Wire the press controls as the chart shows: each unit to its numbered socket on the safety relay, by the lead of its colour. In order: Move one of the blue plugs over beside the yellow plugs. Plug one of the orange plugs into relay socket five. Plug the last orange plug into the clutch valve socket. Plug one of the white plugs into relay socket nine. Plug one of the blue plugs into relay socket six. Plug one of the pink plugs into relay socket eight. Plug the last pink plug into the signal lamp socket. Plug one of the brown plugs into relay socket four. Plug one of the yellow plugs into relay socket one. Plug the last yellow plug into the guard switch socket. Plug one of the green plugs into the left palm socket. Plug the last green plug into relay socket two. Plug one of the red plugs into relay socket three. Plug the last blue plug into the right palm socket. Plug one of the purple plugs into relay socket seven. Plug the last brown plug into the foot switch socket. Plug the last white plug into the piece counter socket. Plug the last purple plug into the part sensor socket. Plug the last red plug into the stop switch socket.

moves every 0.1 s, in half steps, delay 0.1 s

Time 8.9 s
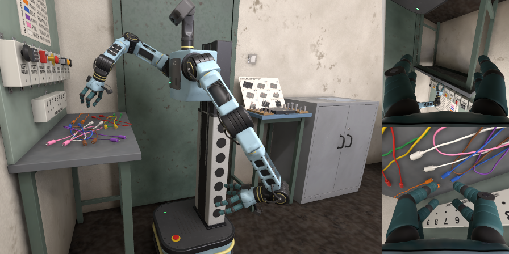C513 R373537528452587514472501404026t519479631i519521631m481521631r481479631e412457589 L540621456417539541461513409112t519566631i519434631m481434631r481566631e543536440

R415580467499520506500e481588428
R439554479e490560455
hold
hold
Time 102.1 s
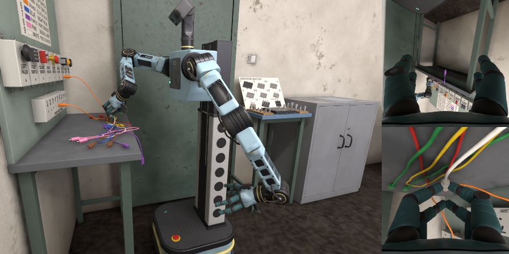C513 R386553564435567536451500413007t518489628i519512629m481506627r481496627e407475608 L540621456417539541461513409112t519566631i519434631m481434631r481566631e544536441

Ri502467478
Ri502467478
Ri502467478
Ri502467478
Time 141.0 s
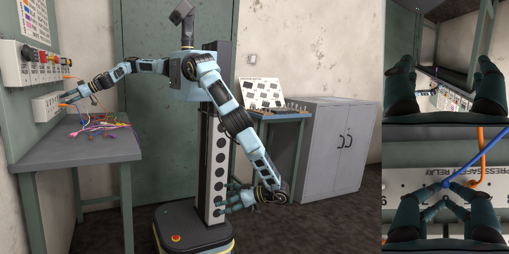C513 R345532530414542471532500405011t519487630i519514630m481507628r481493628e409485617 L540621456417539541461513409112t519566631i519434631m481434631r481566631e543536440

R510510503500498503500
R511510505t500499500m500506501r500494501
hold
Rm500505501r500495501
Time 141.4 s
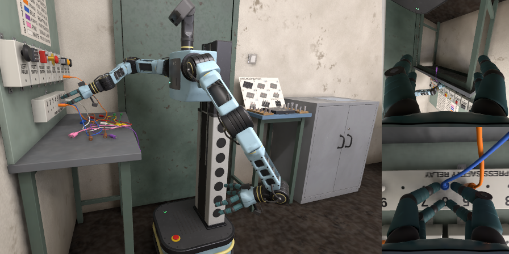C513 R345533530414541470533500406016t519484630i519517630m481509628r481490628e409486617 L540621456417539541461513409112t519566631i519434631m481434631r481566631e543536440

Rt500499501i500501501m500504502r500496502
Rt500498501m500504502r500496502
Ri500501501m500504502
Ri500501500m500503501r500497501
hold
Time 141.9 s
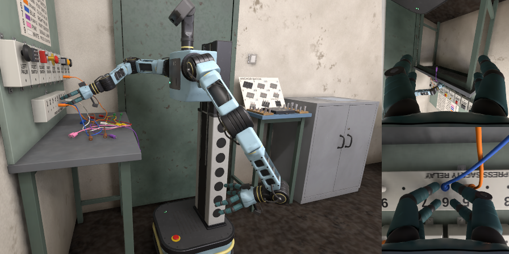C513 R346534530414541470533500406020t519482631i519518631m481517631r481483631e409486617 L540621456417539541461513409112t519566631i519434631m481434631r481566631e543536440

R501498504t500499501
Rm500501500
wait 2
R501498502497500507500t500506500i500496500m500495500r500504500
R504498502495500511500i500495500
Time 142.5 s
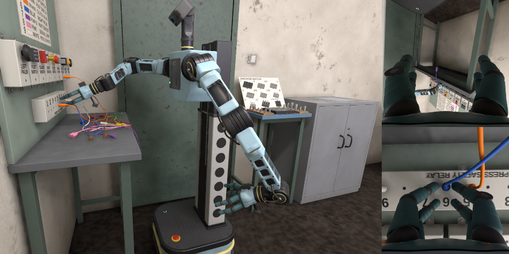C513 R346533530414540470533500406021t519481631i519518631m481518631r481482631e409486617 L540621456417539541461513409112t519566631i519434631m481434631r481566631e543536440

R504498502497500510500t500506499m500495500r500504500
Rt500504499i500495500m500495500r500504500
Rt500501500i500500499r500504500
Rt500510496i500485494m500486494r500513495
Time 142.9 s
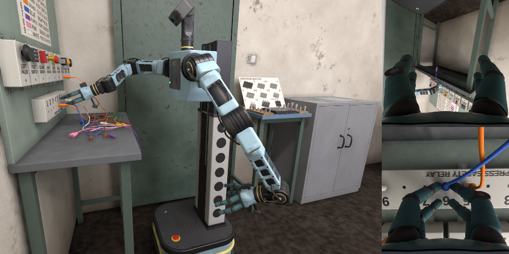C513 R346533530412536469533500406012t519487631i519515631m481513631r481486631e409487618 L540621456417539541461513409112t519566631i519434631m481434631r481566631e543536440

R501496502t500519491i500472485m500474485r500525486
R501496502500500503500t500524487i500466479m500470480r500529481
R497496500t500521489i500469482m500478485r500522485
R492496499498500504500t500520490m500479487r500521487
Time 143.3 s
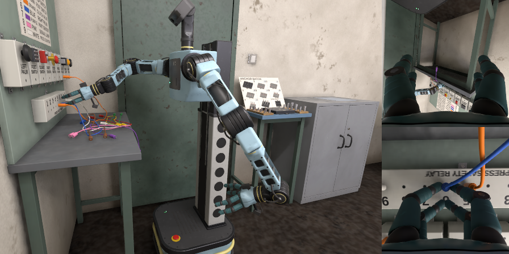C513 R346533530412535469533500406009t519489630i519513631m481504628r481494628e409487618 L540621456417539541461513409112t519566631i519434631m481434631r481566631e543536440

R486496498i500470483
R480498497
R479500495
R478500496
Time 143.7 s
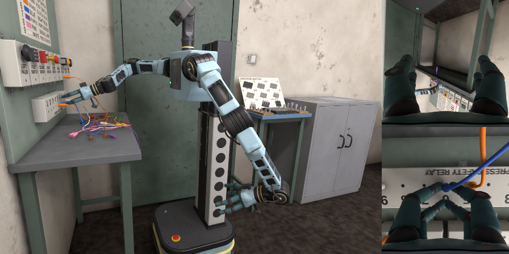C513 R345533530411534469533500406008t519489630i519514631m481504628r481494628e409487617 L540621456417539541461512409112t519566631i519434631m481434631r481566631e543536440

hold
hold
hold
hold
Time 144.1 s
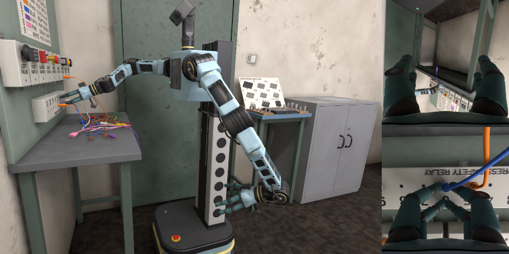C513 R344533530412535469533500406008t519489630i519513631m481504628r481494628e409487617 L540621456417539541461512409112t519566631i519434631m481434631r481566631e543536440

hold
R497498500
R505496504
R508498504
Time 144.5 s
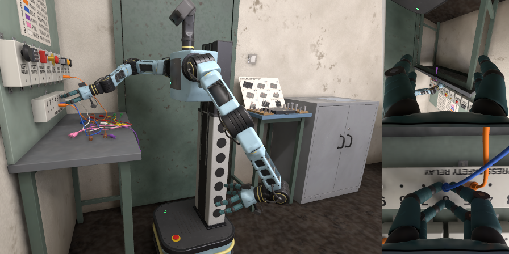C513 R344533530411534469533500406008t519489630i519513631m481504628r481494628e409487617 L540621456417539541461512409112t519566631i519434631m481434631r481566631e543536440

hold
hold
hold
R504496502t500510496i500484493m500489494r500511494
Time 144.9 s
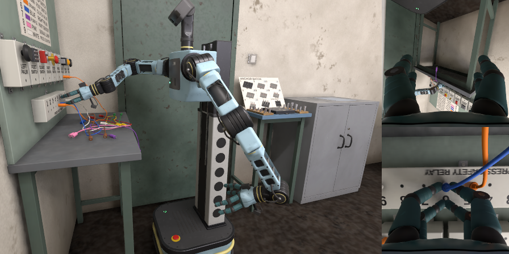C513 R344533530411534469533500406008t519489630i519514631m481504628r481494628e409488617 L540621456417539541461513409112t519566631i519434631m481434631r481566631e543536440

Rt500500499i500499500m500501500r500501500
Rt500498500i500502500m500502500r500498500
R501498502t500496500i500504500m500504500r500496500
Rt500493500i500507500m500509501r500491501
Rt500492500i500508500m500511502r500490502
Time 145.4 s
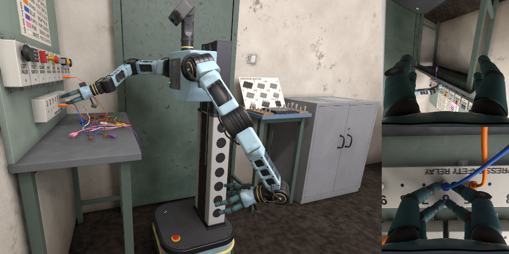C513 R345532530411533469533500406015t519486631i519517631m481508628r481491628e409488617 L540621456417539541461513409112t519566631i519434631m481434631r481566631e543536440

Rt500495500i500504500m500511502r500490502
Ri500501500
Rm500505501r500496501
Ri500499500r500497501
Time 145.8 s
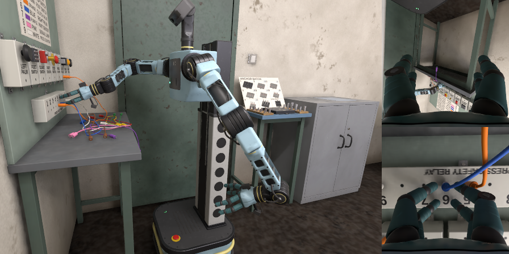C513 R345532530411534469533500406027t519479631i519522631m481519630r481481630e409488617 L540621456417539541461513409112t519566631i519434631m481434631r481566631e543536440

hold
hold
R511494505503500490500
R525488512508500477500
R542478517512500465500
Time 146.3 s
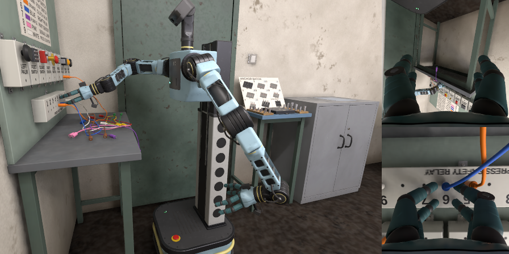C513 R345532530412537469533500406026t519479631i519521631m481521631r481479631e409487617 L540621456417539541461513409112t519566631i519434631m481434631r481566631e543536440

R554470521514500461500e515448521
R566454524514500458500
R581438528516500457500
R576440525513500464500
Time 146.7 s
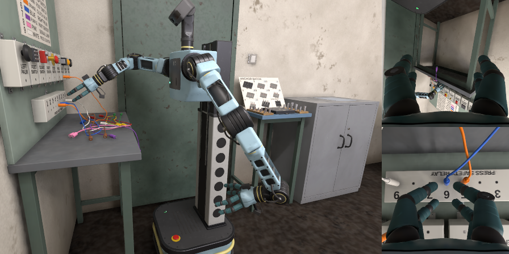C513 R355527534423559473533500406026t519479631i519521631m481521631r481479631e412479621 L540621456417539541461513409112t519566631i519434631m481434631r481566631e543536440

R549462514
R520484508
R504496502
hold
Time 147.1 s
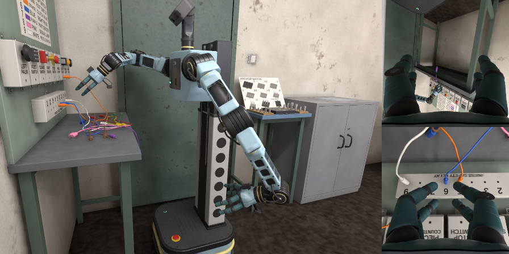C513 R363521536431569476533500406026t519479631i519521631m481521631r481479631e414474624 L540621456417539541461513409112t519566631i519434631m481434631r481566631e543536440

R501498502
R520508493500486497500
R553526478504460492500
R571536455506436488500
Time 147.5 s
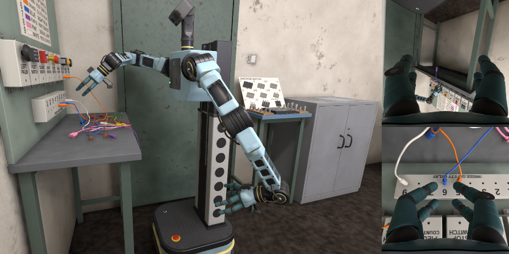C513 R365522535433570473537500407026t519479631i519521631m481521631r481479631e415474625 L540621456417539541461513409112t519566631i519434631m481434631r481566631e543536440

R563532433509424489500e498502497
R548522412512418489500
R535516394513418491500
R529518384512418489500
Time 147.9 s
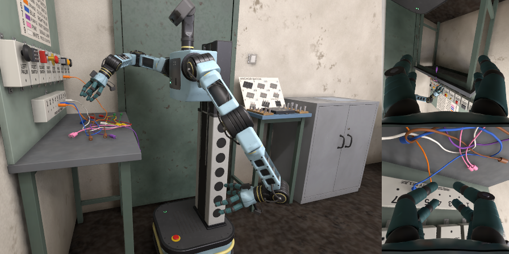C513 R376527523456576453574502433026t519479631i519521631m481521631r481479631e414475624 L540621456417539541461512409112t519566631i519434631m481434631r481566631e543536440

R522524386512418489500
R513542390511422492500
R502568396509428496500
R482590405508442497500
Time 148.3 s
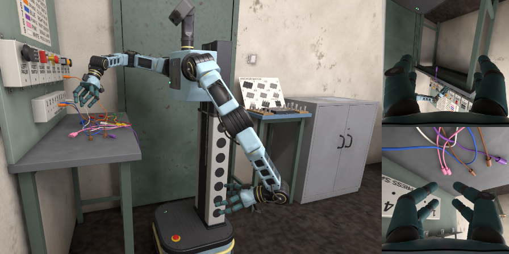C513 R380533502486583446597501476026t519479631i519521631m481521631r481479631e407476608 L540621456417539541461513409112t519566631i519434631m481434631r481566631e543536440

R455602422504458499500e485574386
R449584445503474500500
R466550473
hold
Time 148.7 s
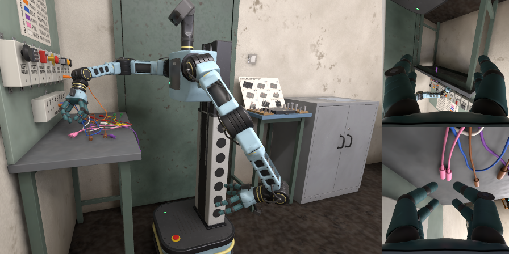C513 R373549489501585447600499501026t519479631i519521631m481521631r481479631e404489588 L540621456417539541461513409112t519566631i519434631m481434631r481566631e543536440

hold
R500500503
hold
hold
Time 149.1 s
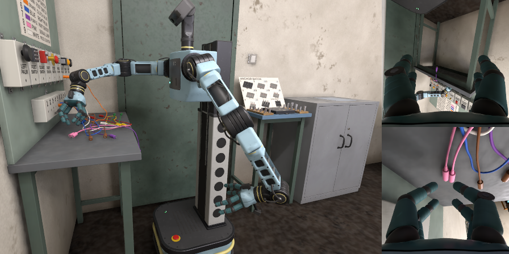C513 R373551488501585447600500502026t519479631i519521631m481521631r481479631e404490586 L540621456417539541461513409112t519566631i519434631m481434631r481566631e543536440

R497512500484500502500
R493524497468500500500
R492534496458502500500
R489534498458502500500
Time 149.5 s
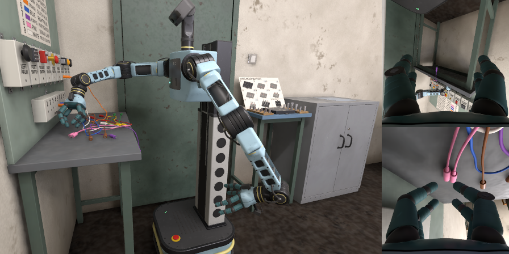C513 R372553487501578438600500502026t519479631i519521631m481521631r481479631e404494588 L540621456417539541461513409112t519566631i519434631m481434631r481566631e543536440

R492528499468502500500
R496520501
R501514502
R504516502
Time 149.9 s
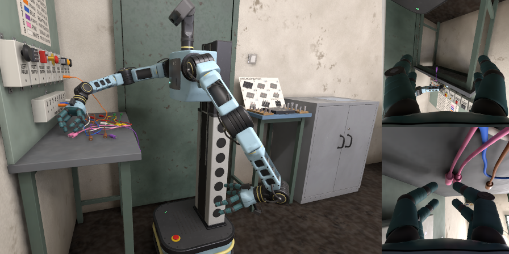C513 R370557486500567426600500501025t519479631i519520631m481521631r481479631e405503593 L540621456417539541461513409112t519566631i519434631m481434631r481566631e543536440

R504520502
R505522504i500505502
R507524503i500509503
R504512502i500505501
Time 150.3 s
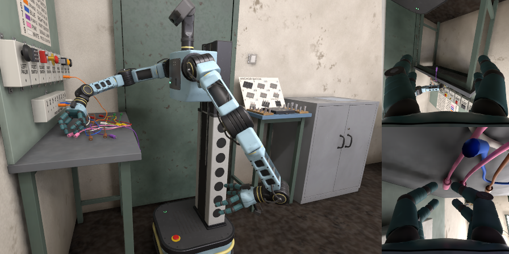C513 R371560487500567426600500501024t519479631i519519631m481521631r481479631e406505593 L540621456417539541461513409112t519566631i519434631m481434631r481566631e543536440

R504506502i500501500
hold
Rt500500501i500502501
hold
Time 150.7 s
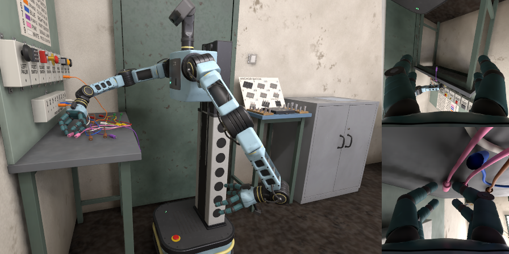C513 R371561486500567425600501501024t519479631i519519630m481521631r481479631e406506593 L540621456417539541461513409112t519566631i519434631m481434631r481566631e543536440

Ri500503501
Rt500499500
Rt500499500i500503501
hold
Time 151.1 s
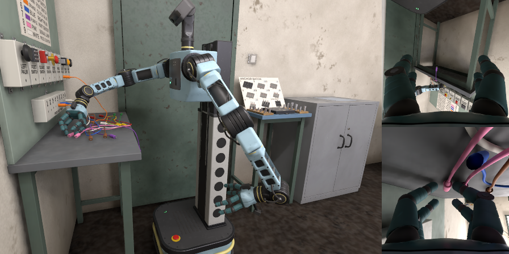C513 R371561486500567425600501500024t519479631i519520631m481521631r481479631e406505593 L540621456417539541461513409112t519566631i519434631m481434631r481566631e543536440

Ri500504501
hold
Rt500502500i500501501m500498500r500503500
R504502502t500509500i500492500m500491500r500510499
R504500502t500512496i500483494m500483494r500518493
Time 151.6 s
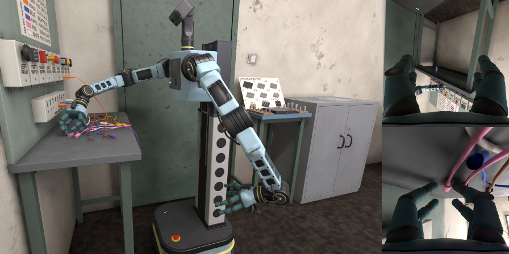C513 R371561486500567425600500500024t518480631i519519631m481520631r481480631e406506593 L540621456417539541461513409112t519566631i519434631m481434631r481566631e543536440

R504500502t500521490i500469484m500469484r500531484
R503500500t500524486i500462476m500465477r500535477
R504504502t500517492i500473486m500481490r500519490
R504510502t500511496i500482492m500490496r500510496e500498497
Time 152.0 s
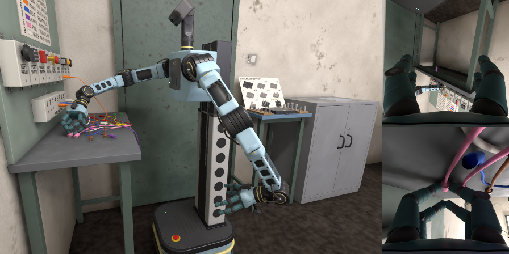C513 R372561486500567426600500501008t518488629i519512629m481505626r481496626e406505594 L540621456417539541461513409112t519566631i519434631m481434631r481566631e543536440

R502514503t500510497i500484493m500492497r500508497
R501518502t500513495i500480491m500487494r500512494
R501520502t500516493i500476488m500483491r500516491
R501522502t500519491i500473485m500480488r500520488
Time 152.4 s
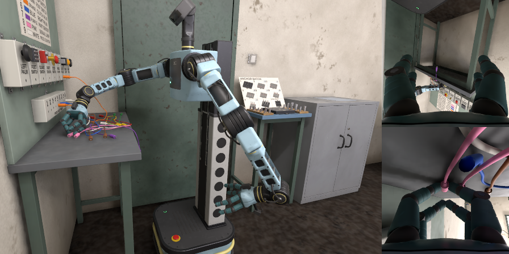C513 R372561486500566425600501500008t518487630i519511629m481506627r481495627e406505593 L540621456417539541461512409112t519566631i519434631m481434631r481566631e543536440

Rt500521489i500470482m500477485r500523485
Rt501524488i500467479m500474482r500526482
R501508502t501524487i500467478m500473481
R501490502
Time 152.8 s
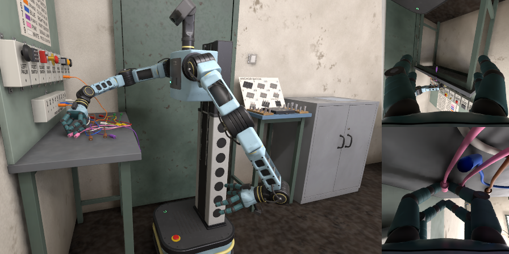C513 R372561486500566425600501500008t518487629i519511629m481506627r481496627e406505593 L540621456417539541461512409112t519566631i519434631m481434631r481566631e544536440

R504470502
R508452504
R522428524500506500500t500520490i500471482m500478485r500521486
R538410547498514501500t500515494i500478489m500485492r500514492e498424570
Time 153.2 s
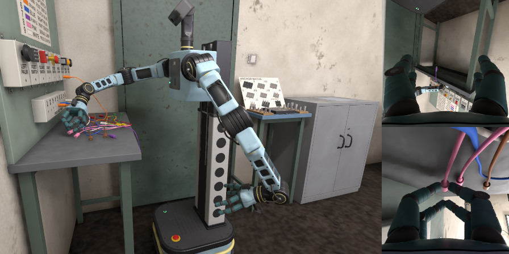C513 R373556487500567426600500500008t519487629i519511629m481505627r481496627e405503594 L540621456417539541461513409112t519566631i519434631m481434631r481566631e543536440

R540400570497526500500t500512495i500482492m500489494r500510495
R531400589497534500500t500515494i500478489m500485492r500514492
R511412602499546498500t500517492i500474486m500481489r500518489
R491430612499556498500t500520490i500471482m500478486r500521486
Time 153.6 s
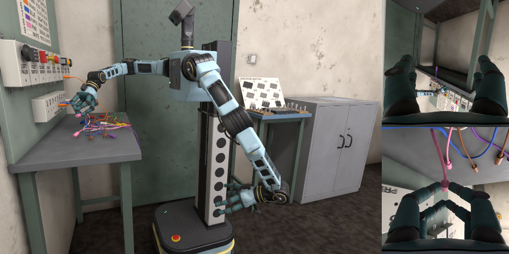C513 R378539499486566426599501483008t519487630i519512629m481506628r481495627e406488609 L540621456417539541461513409112t519566631i519434631m481434631r481566631e543536440

R473450622497566500500t500522488i500468479m500475483r500524483
R459470629497572500500t500524487i500466477m500473481r500526481
R449482632497576500500
R444492632498578501500
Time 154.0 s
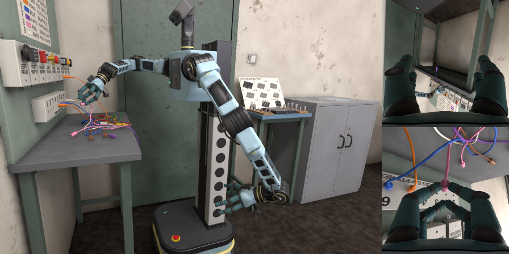C513 R372531521459566437584501446007t519488629i519511629m481505627r481496627e414482627 L540621456417539541461513409112t519566631i519434631m481434631r481566631e543536440

R440498626498576501500
R437502618498572501500e526506533
R432508602498560501500
R428516582500548503500
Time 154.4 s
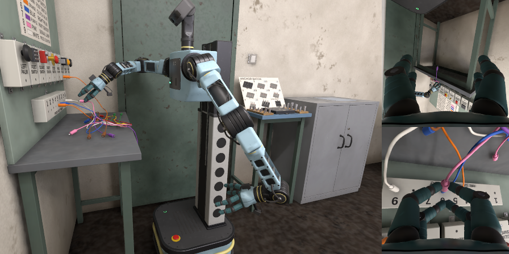C513 R361530543435565460553500415007t519488629i519511629m481505627r481496627e421485636 L540621456417539541461513409112t519566631i519434631m481434631r481566631e543536440

R429522560501534502500
R436524541501522502500
R448520524500512500500
R465514513500508500500
